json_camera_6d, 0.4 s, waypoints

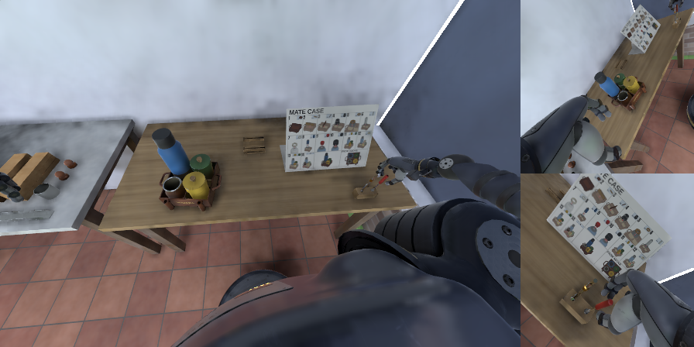R 500 18 697, 0 59 81, -28 -78 56, 28, tips 15 25 124, 24 68 126, 6 68 125, -10 40 66, -21 39 60. L -520 71 334, 1 58 81, -44 73 -52, 56, tips 15 -11 125, 24 -82 125, 6 -82 125, -10 -40 66, -21 -40 59. Base. Head -24 54. Camera 713, 0 -59 -81
{"right": {"position": [0.500, 0.018, 0.697], "rotation": [-0.961, 0.221, -0.164, -0.275, -0.779, 0.563], "gripper": 0.028, "thumb": [0.015, 0.025, 0.124], "index": [0.024, 0.068, 0.126], "middle": [0.006, 0.068, 0.125], "ring": [-0.010, 0.040, 0.066], "little": [-0.021, 0.039, 0.060]}, "left": {"position": [-0.520, 0.071, 0.334], "rotation": [0.897, 0.354, -0.264, -0.441, 0.730, -0.522], "gripper": 0.056, "thumb": [0.015, -0.011, 0.125], "index": [0.024, -0.082, 0.125], "middle": [0.006, -0.082, 0.125], "ring": [-0.010, -0.040, 0.066], "little": [-0.021, -0.040, 0.059]}, "base": [0.000, 0.000, 0.000], "head": [-0.418, 0.944]}

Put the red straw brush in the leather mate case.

{"right": {"position": [0.501, 0.019, 0.697], "rotation": [-0.962, 0.221, -0.163, -0.274, -0.779, 0.564], "gripper": 0.018, "thumb": [0.015, 0.030, 0.125], "index": [0.024, 0.061, 0.126], "middle": [0.006, 0.063, 0.125], "ring": [-0.010, 0.040, 0.067], "little": [-0.021, 0.039, 0.060]}, "left": {"position": [-0.520, 0.071, 0.334], "rotation": [0.897, 0.354, -0.264, -0.441, 0.730, -0.522], "gripper": 0.056, "thumb": [0.016, -0.011, 0.125], "index": [0.024, -0.082, 0.125], "middle": [0.006, -0.082, 0.125], "ring": [-0.010, -0.040, 0.066], "little": [-0.021, -0.040, 0.059]}, "base": [0.000, 0.000, 0.000], "head": [-0.419, 0.944]}
